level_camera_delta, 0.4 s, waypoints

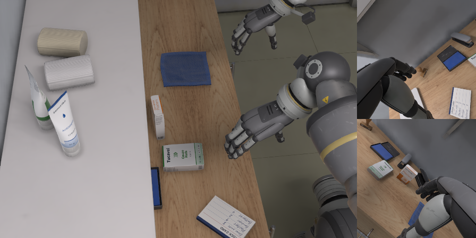R 176 839 923, 0 100 0, -99 0 -16, 80, tips 13 -7 104, 18 85 105, 3 86 105, -10 86 102, -24 85 87. L 131 754 569, 0 100 0, 99 0 16, 81, tips 13 10 103, 18 -89 104, 3 -90 105, -11 -90 102, -24 -88 86. Camera 1891, -1 77 64, 100 2 0

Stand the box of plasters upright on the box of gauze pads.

R459516488500497500475t500513500i500490500m500491500r500487500l501491504 L499500500500500500500
